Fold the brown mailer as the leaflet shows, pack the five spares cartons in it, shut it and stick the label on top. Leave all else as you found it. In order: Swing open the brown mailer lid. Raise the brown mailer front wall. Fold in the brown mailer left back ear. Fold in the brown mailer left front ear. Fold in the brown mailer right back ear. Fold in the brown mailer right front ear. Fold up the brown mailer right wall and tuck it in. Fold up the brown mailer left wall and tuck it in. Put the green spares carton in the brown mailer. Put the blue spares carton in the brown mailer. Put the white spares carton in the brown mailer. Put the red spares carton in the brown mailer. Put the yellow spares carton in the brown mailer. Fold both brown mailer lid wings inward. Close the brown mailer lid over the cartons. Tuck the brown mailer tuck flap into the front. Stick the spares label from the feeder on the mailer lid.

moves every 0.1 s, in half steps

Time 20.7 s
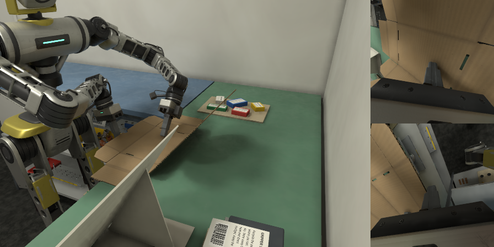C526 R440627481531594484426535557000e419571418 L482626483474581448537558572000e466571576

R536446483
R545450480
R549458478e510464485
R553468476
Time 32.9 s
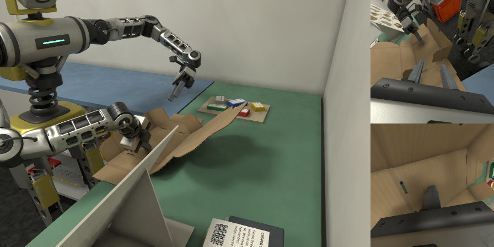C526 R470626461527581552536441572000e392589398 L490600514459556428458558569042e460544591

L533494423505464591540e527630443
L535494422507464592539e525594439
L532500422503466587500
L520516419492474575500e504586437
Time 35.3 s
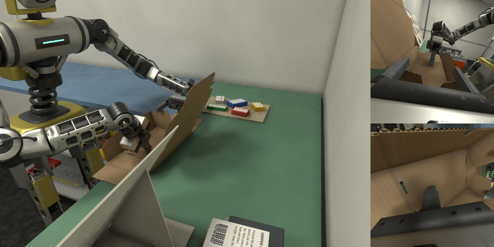C526 R470626461527581552536441572000e392589398 L488606490456502410410499544101e453585575

R499512494 L494524488
R501480477 L489522480
R502446451499498502500 L485526475
R495438419501500496500 L485528475
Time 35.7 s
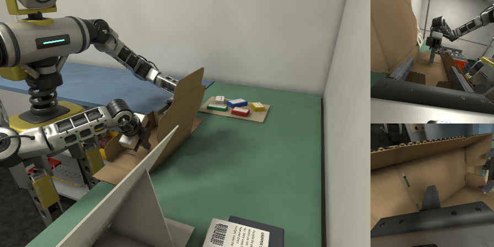C526 R470621456526581552536442573000e392586395 L487607487456502410410501544090e453587573

R484458397500500493500 L485526480
R480474384501502491500 L489524488
R485482380500508493500
R498498377495526494500
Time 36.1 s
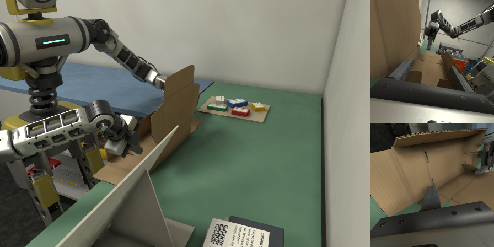C526 R467613432533579551535439571000e381582384 L486608484456502410410501544090e453588572

R511510381489542495500
R511512425491532499500
R507506473
hold
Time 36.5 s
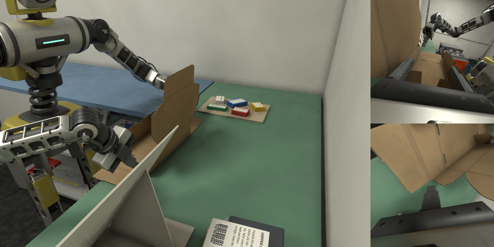C526 R468615416544581539548442566000e374581381 L486608484456502410410501544090e452588572

hold
R502502501500500500500
hold
R522510500502508494500
R556524500505520482500
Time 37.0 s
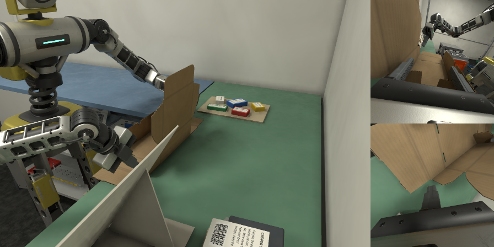C526 R470615416546580539548441565000e375582381 L486608484456502410410501544090e452588572

R570530514517520473500
R556522541531508466500e493542534
R522514552529500472500
R483510546517498490500
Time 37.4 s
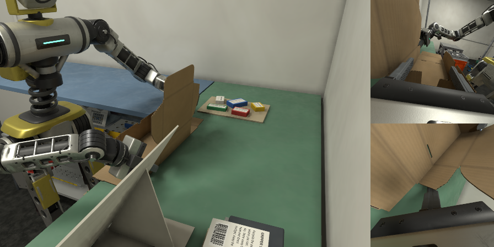C526 R480620422564562546539422550000e374589388 L486608484456502410410501544090e452588572

R460506548497494501500
R454506553474492502500
R460506562459488503500
R473506574454488507500
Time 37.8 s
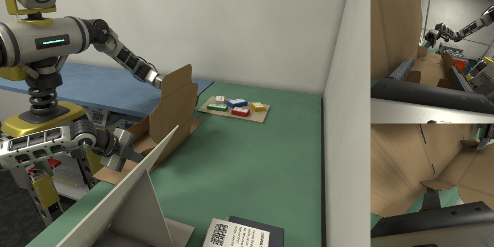C526 R471620432562568540536430562000e369590387 L485608483456503410410500544090e452588572

R494504579451488508500
R516500572444490503500
R537500559446496501500
R553500546454504507500
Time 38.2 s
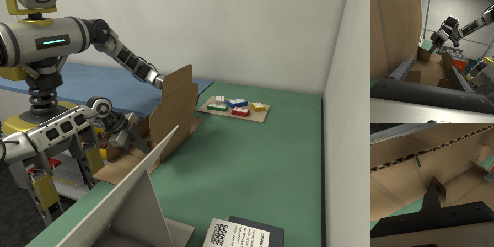C526 R472620445558579519533456584000e386591396 L485608483456502410410500544090e452588572

R560502529463508511500
R560502512469508513500
R546502500479506510500
R524502500
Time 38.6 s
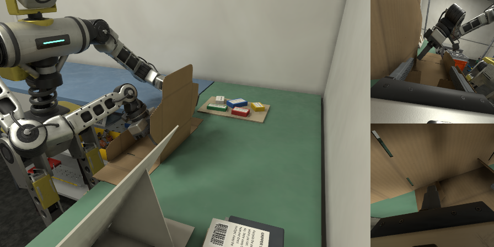C526 R485620451551586493540484590000e403587408 L486608483457502410410501543091e452588572

R489502495508498496500
R450500492525494488500
R429500480541492487500e393530426
R435500465553494490500e382518421
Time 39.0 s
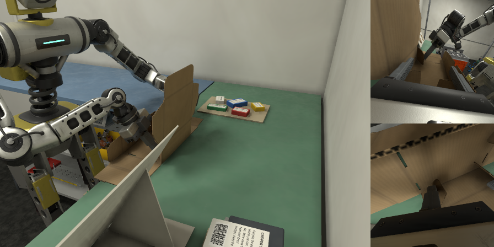C526 R476620449556583508536468587000e391591400 L486608483457502410410501543090e452588572

R454500444556498493500
R474502429555504494500
R464498429543498508500
R425492446527476531500
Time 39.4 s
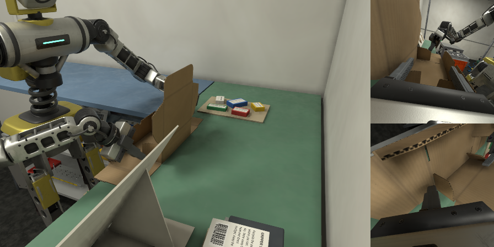C526 R467620435557574537536437569000e371590387 L486608483457502410410500543090e452588572

R397486473517464536500
R389492496513470526500
R389504513513482514500
R390510522511492505500
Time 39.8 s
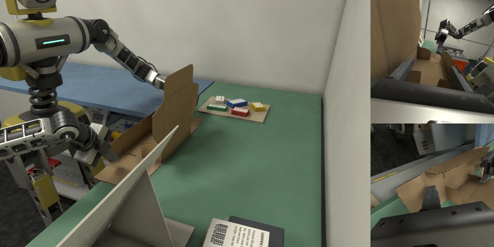C526 R445618433534577555533436569000e359582379 L486608483457502410410500543090e452588572

R411512541511496502500
R446510565511496502500
R487510576507496505500
R520508570499498504500
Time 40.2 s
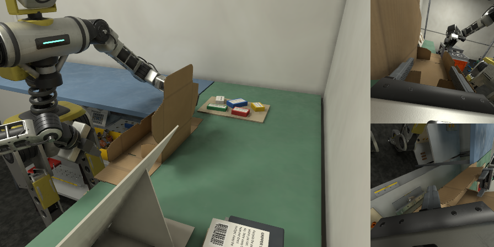C526 R432620444531573561533432566000e350584380 L486608483457502410410500543090e452588572

R540504537491500506500
R548502487487500508500
R556500458484500509500
R564498464484500509500
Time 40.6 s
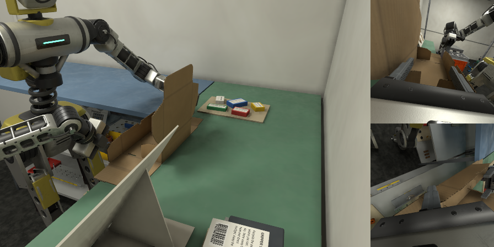C526 R442621445527579554536439571000e363587383 L486608483457502410410500543090e452588572

R573498490485500507500
R579498513485500507500
R571500534485500511500
R552500551488498518500
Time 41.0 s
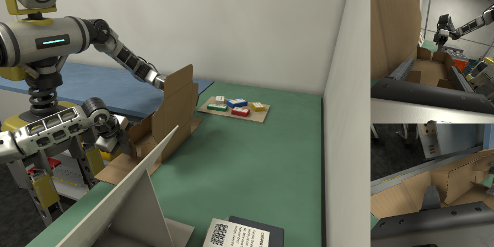C526 R457621447521587545539450577000e383586388 L486608483457503410410500543090e452588572

R530500559490496522500
R511500566490496522500
R493502563488498521500e558488540
R480502554487498515500
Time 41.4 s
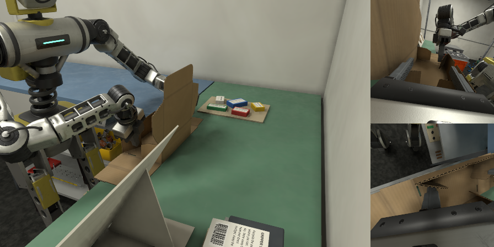C526 R460621460506592538544464582000e399583398 L486608483457502410410501543090e452588572

R479502537490498510500
R489502519
R505502489504500498500 L498520503503502499500
R522500454512502486500
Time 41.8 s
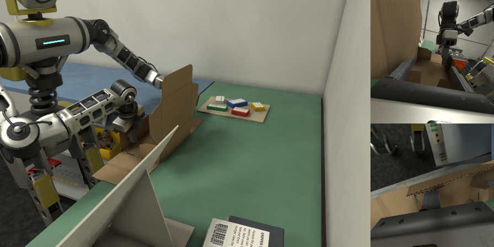C526 R457621464502594535545468583000e401583400 L485608483456502410410501544090e453588572

R523500431516504480500
R505500426515504474500
R482500431513504475500
R460502438511504481500
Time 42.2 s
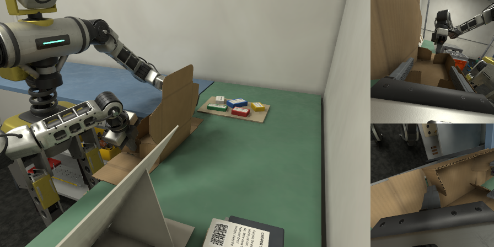C526 R458620449519588544540452578000e386585390 L485608483456503410410501544090e453588572

R447496444521520498500
R441482445538552522500
R440476442548574540500
R440482442548582547500
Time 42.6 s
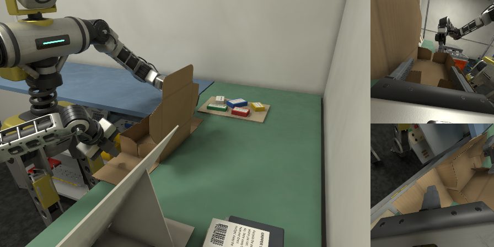C526 R446617437527578556567443547000e364586382 L485608483456503410410501544090e453588572

R440494442546582553500e403476479
R439506444541580560500
R439512444539578563500
R439514444539576563500
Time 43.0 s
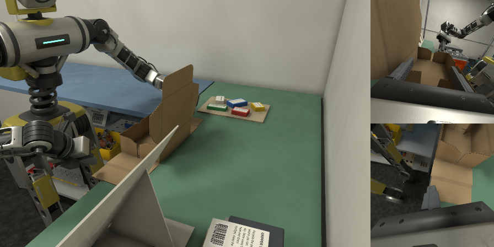C526 R433617424531572562595474482000e345580378 L485608483456503410410501544090e453588572

R453512455531560550500
R479508478515530525500
hold
R502500501
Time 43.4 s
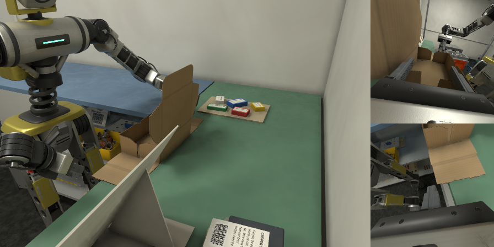C526 R426619418533570563589500454000e337576377 L485608483456503410410501544090e453588572

hold
hold
R503532502500500500540 L497518505
R505562506500500500540 L495518504
R505570511502500501540 L495518504
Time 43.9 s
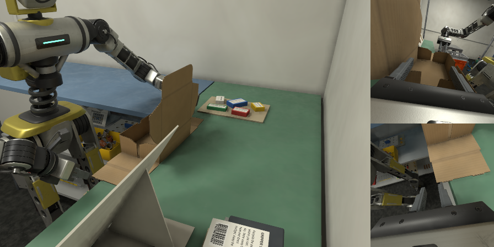C526 R427625419533570563589500454040e337578378 L485608483456503410410501544090e452588572

R509558516
R515536527
R519508535
R516468526
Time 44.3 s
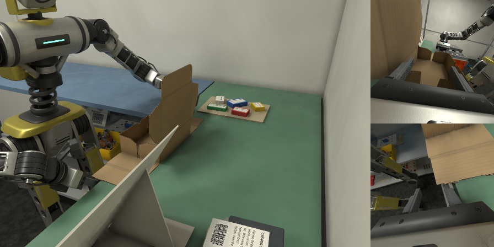C526 R429633424532570564589500454055e341584382 L485608484456503410410501544090e452588572

R508436513498498499500
R510420510494490491500
R516420516488476479500
R529426518480458462500
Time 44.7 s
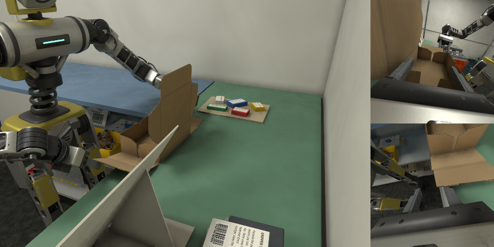C526 R431618427532571563592492462055e343580379 L485608483456503410410500544090e452588572

R542438520473442447500
R549452517469432440500
R551464514468428437500
R560472512469430440500
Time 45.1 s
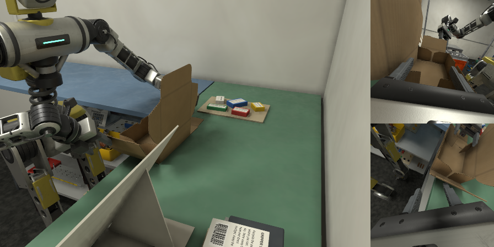C526 R441607431533571563585450513055e355582378 L485608483456503410410500544090e452588572

R567476515469434442500
R572480523471440446500
R571484532476448454500
R561488542484464467500
